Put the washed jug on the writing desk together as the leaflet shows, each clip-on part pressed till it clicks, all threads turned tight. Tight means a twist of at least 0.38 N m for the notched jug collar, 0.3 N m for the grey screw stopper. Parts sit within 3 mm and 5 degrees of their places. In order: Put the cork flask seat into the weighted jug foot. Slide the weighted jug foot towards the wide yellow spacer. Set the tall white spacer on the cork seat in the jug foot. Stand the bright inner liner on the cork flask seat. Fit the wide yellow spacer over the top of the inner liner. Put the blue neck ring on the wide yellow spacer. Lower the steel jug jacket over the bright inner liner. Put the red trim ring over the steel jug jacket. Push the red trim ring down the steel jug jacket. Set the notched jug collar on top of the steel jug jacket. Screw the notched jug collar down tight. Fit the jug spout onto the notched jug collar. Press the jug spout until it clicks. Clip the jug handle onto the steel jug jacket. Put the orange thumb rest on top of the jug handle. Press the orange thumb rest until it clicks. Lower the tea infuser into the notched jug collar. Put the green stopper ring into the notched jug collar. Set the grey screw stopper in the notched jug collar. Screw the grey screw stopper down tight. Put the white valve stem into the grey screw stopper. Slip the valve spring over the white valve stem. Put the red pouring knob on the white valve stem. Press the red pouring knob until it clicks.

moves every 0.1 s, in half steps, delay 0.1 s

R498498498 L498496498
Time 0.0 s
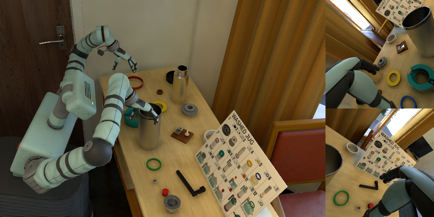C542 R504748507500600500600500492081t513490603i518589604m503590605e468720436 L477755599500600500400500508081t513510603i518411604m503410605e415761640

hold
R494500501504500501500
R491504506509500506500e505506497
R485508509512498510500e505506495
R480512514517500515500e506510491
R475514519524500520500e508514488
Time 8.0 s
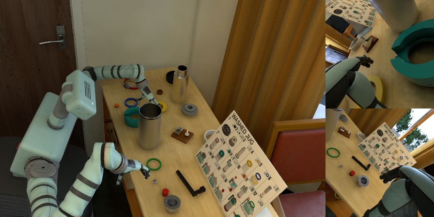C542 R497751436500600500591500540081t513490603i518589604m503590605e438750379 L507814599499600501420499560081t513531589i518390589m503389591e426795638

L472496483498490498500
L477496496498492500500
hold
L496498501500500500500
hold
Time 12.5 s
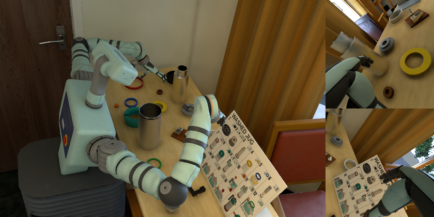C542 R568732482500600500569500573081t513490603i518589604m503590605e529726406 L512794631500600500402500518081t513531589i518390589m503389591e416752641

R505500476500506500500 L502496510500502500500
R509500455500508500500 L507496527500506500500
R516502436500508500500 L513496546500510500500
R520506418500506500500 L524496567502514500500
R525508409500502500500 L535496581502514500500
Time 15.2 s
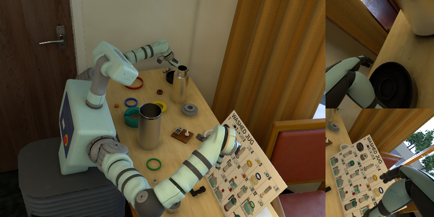C542 R578735450500600500569500572081t513490603i518589604m503590605e511725394 L547814674500600500402500518081t513531589i518390589m503389591e468770636

hold
hold
hold
L498504498t500497504i500504504m500504504
L500512498500500498500t500495504i500505504m500505504
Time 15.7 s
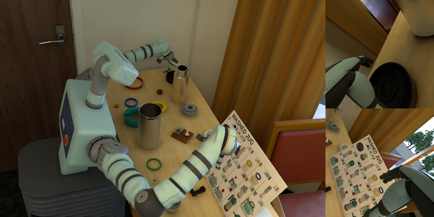C542 R578735450500600500569500572081t513490603i518589604m503590605e511725394 L547814674500600500402500518081t513531589i518390590m503389591e467770636

L500516500t500496504i500505504m500505504
L498514500i500505504m500505504
L498506498i500504504m500505504
Li500505504m500505504
Lt500503497i500507504m500506504
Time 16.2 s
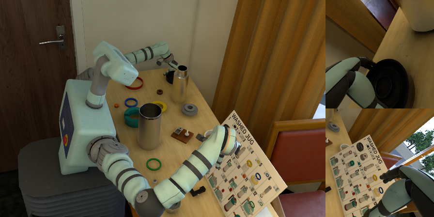C542 R578735450500600500569500573081t513490603i518589604m503590605e511725394 L547817675500600500402500518081t513527594i518397596m503397598e468771635

Li500508505m500506504
Li500502501m500506503
Lm500506503
L496498499m500506503
Lt500492505i500510504m500504500
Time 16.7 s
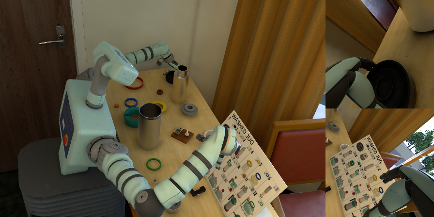C542 R578735450500600500569500572081t513490603i518589604m503590605e511725394 L547817674500600500402500518081t513529591i518402599m503405602e468771635

Lt500483510i500517506m500507501
Lt500475513i499523506m500511501
Li499520505m500511501
Lt501475509i499522505m501514502
L498500498
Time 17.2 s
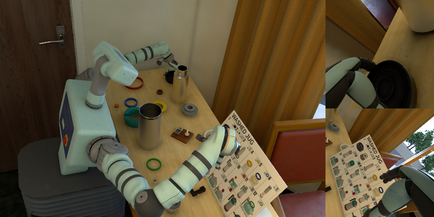C542 R578735450500600500569500572081t513490603i518589604m503590605e511725394 L547817674499600500402499518081t514524596i518406601m503406603e469771635

L500490498t499477508i499523506
L500480498t498479507i499524506m501516502
L500472498
L496478499t499473507i499523505m500513502
L496482501t501475502i499519500m500512500
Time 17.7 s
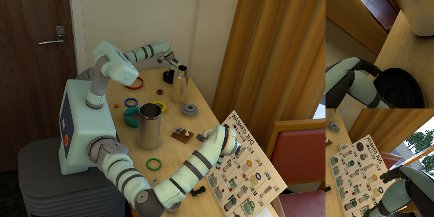C542 R578735450500600500569500572081t513490603i518589604m503590605e511725394 L548813674500600500402500518071t513505603i518424606m504420605e468770636

Lt501479501i500515499m500509500
Lt500483500i500511498m500509500
Lt501475494i500519493m500520497
Lt499508499i501505499m500502500
Lt499508500i501502501m500503501
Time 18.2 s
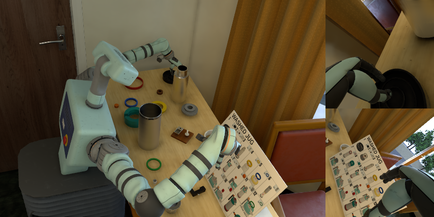C542 R578735450500600500569500572081t513490603i518589604m503590605e511725394 L547812675500600500402500518015t514473603i517451602m504440604e468769636

Lt499507501m500502501
Lt499497500i500501501m500504500
Lt500494500i500504500m500505500
Lt500495500i500505500m500504500
Lt500495500i500505500m500504500
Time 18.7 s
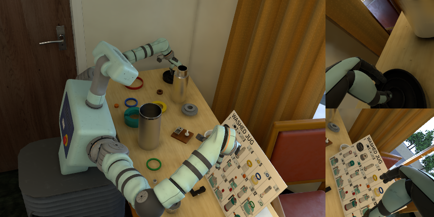C542 R578735450500600500569500572081t513490603i518589604m503590605e511725394 L547812675500600500402500518021t513479604i518450605m504441605e468769636

Lt500496500i500505500m500505500
Lt500496500i500505500m500505500
Lt500496500i500505500m500505500
Lt500496500m500505500
Lt500496500m500505500
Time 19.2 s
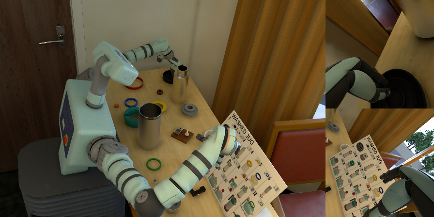C542 R578735450500600500569500572081t513490603i518589604m503590605e511725394 L547812675500600500402500518008t513473604i518457606m504449605e468769636

Lt500495500m500505500
L498494498t500501500i500495500m500498500
L498482498500498500500t500508500i500483501m500491500
L495470497500494500500t500514500i500480500m500486500
L491466487502486500500t500517500i500479499m500483500
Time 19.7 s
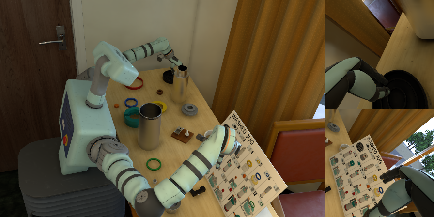C542 R578735450500600500569500573081t513490603i518589604m503590605e511725394 L547809674500600500401500516018t513476605i518446607m504445605e466768637

L485466476502480500500t500518500i500481499m500482500
L476472464502476498500t500513500
L470480453502472498500
L466488444502472500500
L464496440502472500500
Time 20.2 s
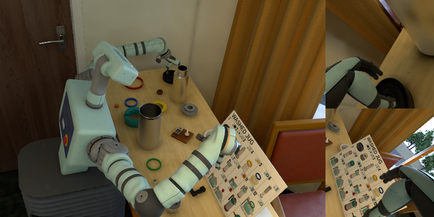C542 R578735450500600500569500572081t513490603i518589604m503590605e511725394 L541803664500600503400501492054t513494605i518428606m504427605e447764642

L459504439502474498500
L455510436502478498500
L450518433502482500500
L450522433502484502500
L458520443502490502500
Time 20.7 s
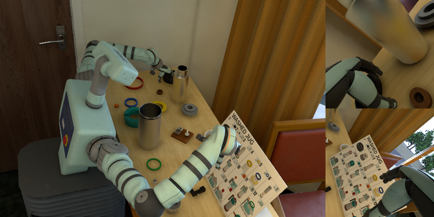C542 R578735450500600500569500572081t513490603i518589604m503590605e511725394 L530807648501600506404502473055t513494605i518427606m504427605e434757644

L467516458502494500500
L479516476
L490518490500498500500
hold
hold
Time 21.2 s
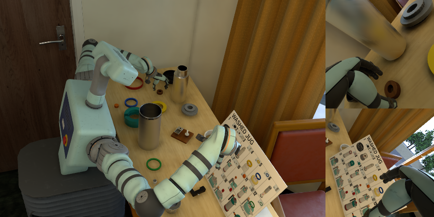C542 R578735450500600500569500572081t513490603i518589604m503590605e511725394 L524812640501600508405503469055t513494605i518427606m504427605e430755643

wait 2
L498498498
L498504500t500495500i500503500m500505500
L498514500
L498520500i500503500m500505500
L498520500t500496500i500504500m500505500
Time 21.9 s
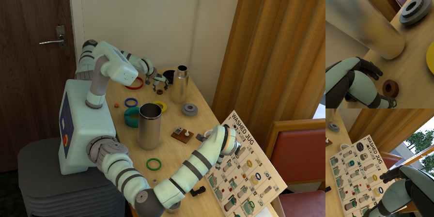C542 R578735450500600500569500572081t513490603i518589604m503590605e511725394 L524814640500600508405503469049t513491605i518429606m504430605e430757643

L498514498500500502500t500496500i500504500m500505500
L498504498t500496500i500505500m500505500
Lt500496500i500505500m500505500
Lt499496500i500506500m500505500
Lt499496500i500506500m500505500
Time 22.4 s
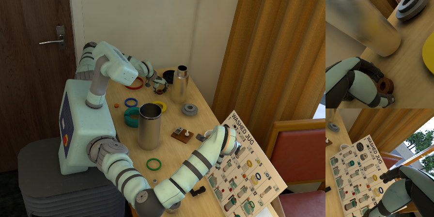C542 R578735450500600500569500572081t513490603i518589604m503590605e511725394 L524818640499600508405502469035t513485605i518436606m504438605e430760643

Lt500496500i500507500m500505500
Lt500498500i500507500m500505500
Li500502500m500501500
Lt501493498i500503498m500501499
Lt501488498i499505498m500501499
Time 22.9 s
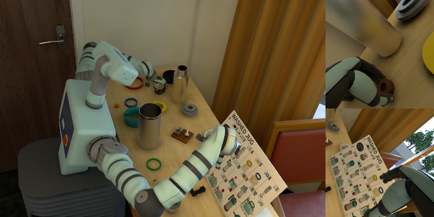C542 R578735450500600500569500572081t513490603i518589604m503590605e511725394 L524818640500600508405502469029t512484605i518442606m504442606e430759643

Lt501487497i499506498m500503498
Lt500490498m500505498
Lt500490498i500506499m500507498
L498490500i500503499m500508498
L498478500i500502500
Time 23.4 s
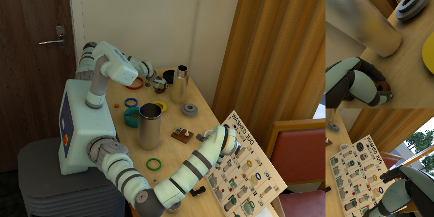C542 R578735450500600500569500572081t513490603i518589604m503590605e511725394 L524818640500600508405502469024t513480604i517446604m503440605e430760643

L502472508500498500500t500494499i500504500m500503500
L508470521t500496499i500504499m500501500
L513474526t499502502i500500501m500502502
L507486515t499502502i500501501
Lt500501502m500503501
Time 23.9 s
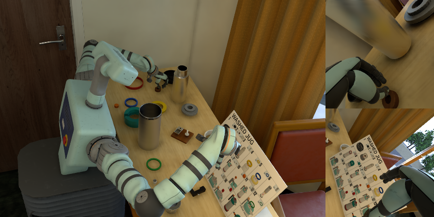C542 R578735450500600500569500572081t513490603i518589604m503590605e511725394 L526812643499600508405502468008t513470603i517451604m503448604e431756643

Lt500497501i500503501m500505500
Lt500496500i500504500m500506499
Lt500495500i500505500m500506500
L496496501t500504500i500494500m500494500
L490494502t500511500i500487500m500487500
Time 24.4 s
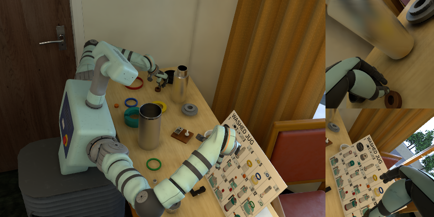C542 R578735450500600500569500572081t513490603i518589604m503590605e511725394 L527811644499600508405502468001t513469605i517454605m503455605e432756643

L482492504t500517500i500482500m500482500
L475490507500500498500t500519500i500481500m500481500
L475494507500502498500t500517500i500484500m500484500
L484506503
L494512501m500495500
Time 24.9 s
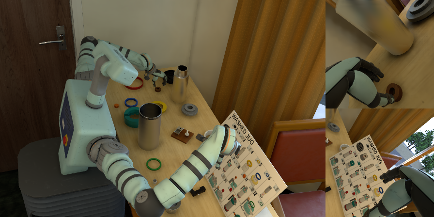C542 R578735450500600500569500572081t513490603i518589604m503590605e511725394 L522811645500600508405503469048t513491605i517430606m503430605e427750643

hold
hold
L498496498
hold
L498500498t500496500i500504500m500505500
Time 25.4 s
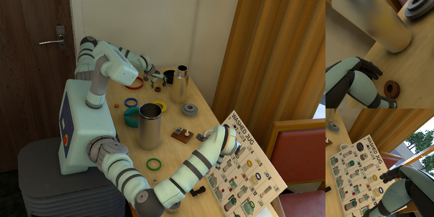C542 R578735450500600500569500572081t513490603i518589604m503590605e511725394 L522812645500600508405503469055t513495605i517427606m503427605e427751643

L498510498
L498518500t500496500i500504500m500505500
L498520500t500496500i500505500m500505500
L498516498t500496500i500505500m500505500
Lt500496500i500505500m500505500
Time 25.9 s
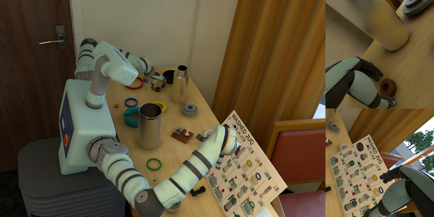C542 R578735450500600500569500572081t513490603i518589604m503590605e511725394 L522816645500600507405502469045t513490605i517432606m503433605e427754643

L498500498t500496500i500506500m500505500
Lt500496500i500506500m500505500
Lt500496500i500506500m500505500
Lt500495500i500506500m500505500
Lt500499500i500506500m500506500
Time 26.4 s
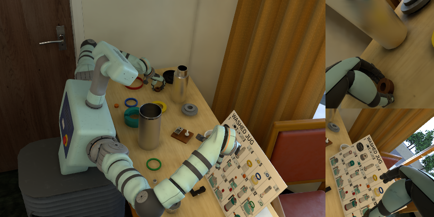C542 R578735450500600500569500572081t513490603i518589604m503590605e511725394 L522818645500600508405503469031t513485605i517441606m503441606e428755643

Lt500497499i500502499m500501499
Lt500492499i500504499m500501499
Lt501487498i500505498m500501499
Lt501487498i500507498m500503499
Lt501487498i500508498m500505499
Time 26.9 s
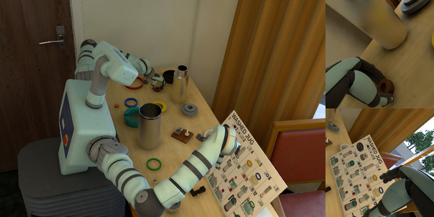C542 R578735450500600500569500572081t513490603i518589604m503590605e511725394 L522818645500600508405503469028t513484605i518443605m503442605e428755643

Lt501489498i500507498
L498492500t501491499i500506499m501504499
L498482500
L501472504i499506499
L509470513500502500500m500503499
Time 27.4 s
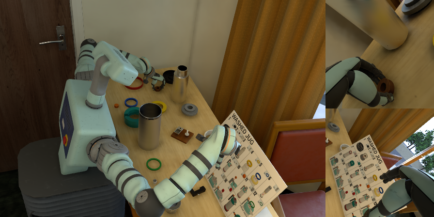C542 R578735450500600500569500572081t513490603i518589604m503590605e511725394 L522816645500600507405503469028t513484605i518443606m504443606e427754643

L522470526500504500500
L535464544
L544460558500502500500
L548464568t501489498i500507498
L549476572t501488498m500504499
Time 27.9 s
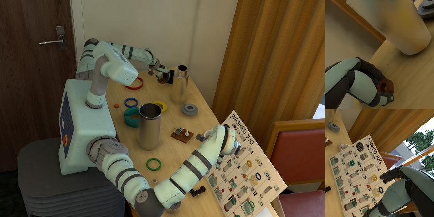C542 R578735450500600500569500572081t513490603i518589604m503590605e511725394 L529807655500600507404502471028t513484605i518443606m503443606e433755644

L547492572t501487497i500508498
L540506566502496500500
L530512549i499508498
L518514531502496500500
L507516515
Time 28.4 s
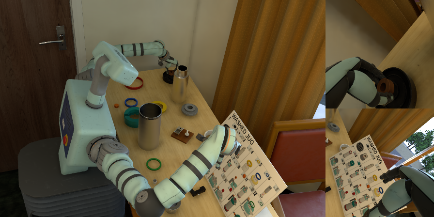C542 R578735450500600500569500572081t513490603i518589604m503590605e511725394 L541806673500600507405502470028t513483605i518443606m503443606e449764642

L499514504t501490498i499507498
L496506501t501491499i500506499
L498500500
Li500502499
Lt499493499m501505498
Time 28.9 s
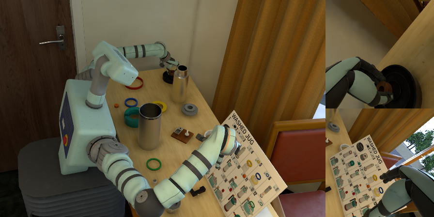C542 R578735450500600500569500572081t513490603i518589604m503590605e511725394 L543810675500600507405502469024t514482605i518447605m503442606e451766641

L499496496
L502494489502500498500
L503494485
hold
Lt499492498i500501500m500506498
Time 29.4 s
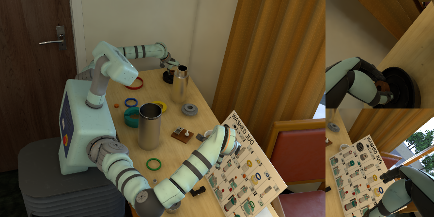C542 R578735450500600500569500572081t513490603i518589604m503590605e511725394 L543809673501600508405503469024t514482605i517447604m504442606e450766641

hold
hold
L498498498t499492498m500507498
L498502498
L498506500t499491498
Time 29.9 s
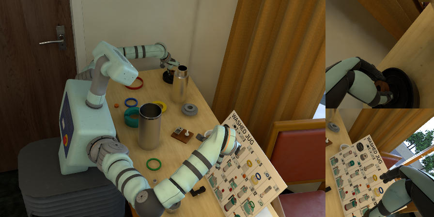C542 R578735450500600500569500572081t513490603i518589604m503590605e511725394 L543810673501600508405503469024t514481604i518447604m503442606e450767641

L500508500m500507497
L500508500i500502500
L498508498
L498508498
L500508500498500500500t499490498
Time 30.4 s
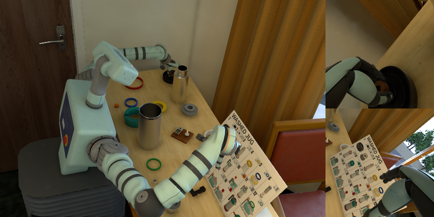C542 R578735450500600500569500572081t513490603i518589604m503590605e511725394 L543813674501600508405503469024t514481604i518448605m503442605e451768641

L498508500
L498508498
L498496498
hold
hold
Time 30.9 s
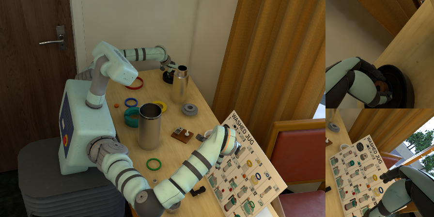C542 R578735450500600500569500572081t513490603i518589604m503590605e511725394 L543814673500600507405502469024t513481604i518448605m503442605e451769641

hold
hold
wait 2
L498500498502500500500
L498504498
L498508498500500502500
